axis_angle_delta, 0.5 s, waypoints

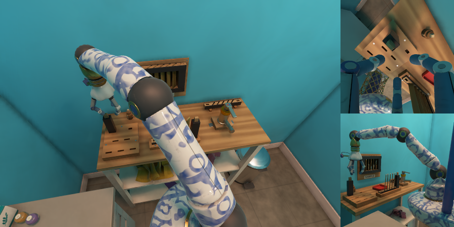R 543 310 199, 1 -1 -100, 32 -95 1, 53, tips 0 -35 146, 30 17 146, -30 17 146. Base. Camera 18 137 708, 66 -12 -74, -18 -98 0

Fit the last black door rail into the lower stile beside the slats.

position: 1.0 4.3 -0.4; rotation: 0.02 -0.02 -1.00 18.5; thumb: 0.0 0.0 0.0; index: 0.0 0.0 0.0; middle: 0.0 0.0 0.0
base: 0.0 0.0 0.0
